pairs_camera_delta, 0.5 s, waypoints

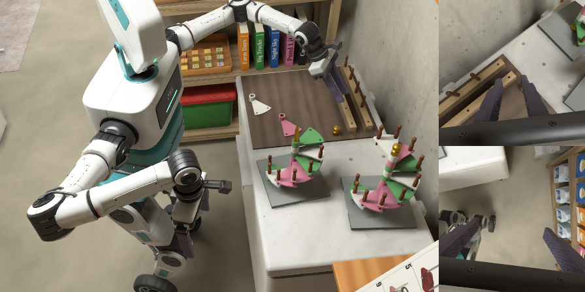R -57 213 1136, 6 65 76, -26 74 -62, 128. L 424 -176 1540, 55 72 42, -47 68 -56, 36. Base. Camera 1248, -6 -65 -76

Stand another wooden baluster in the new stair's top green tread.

R: position x=+0 y=+0 z=+0 | L: position x=+90 y=-33 z=+84 rotation rx=-1.4 ry=+1.0 rz=-3.9 | base forward=+0 left=+0 turn_left=+0.0
